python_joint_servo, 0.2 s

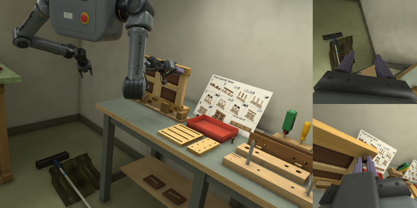R joints -24 14 -23 130 58 -24 -51, 431 -325 1107, 86 -46 -25, -21 -74 64, 14. L joints -12 48 -18 109 -9 -56 -79, 454 394 930, 57 23 -79, 68 -67 30, 58. Torso joints 666. Base. Camera -1011 -869 1452, 85 40 -34, 46 -88 12
right.servo_j([-0.410, 0.242, -0.393, 2.267, 1.006, -0.417, -0.892])
right.gripper.move(0.014)
left.servo_j([-0.214, 0.841, -0.312, 1.903, -0.164, -0.977, -1.370])
left.gripper.move(0.058)
torso.move(0.666)
base.move(0.000, 0.000, 0.000)

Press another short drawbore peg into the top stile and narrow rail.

right.servo_j([-0.386, 0.240, -0.382, 2.257, 0.999, -0.446, -0.899])
right.gripper.move(0.000)
left.servo_j([-0.211, 0.839, -0.312, 1.902, -0.166, -0.977, -1.371])
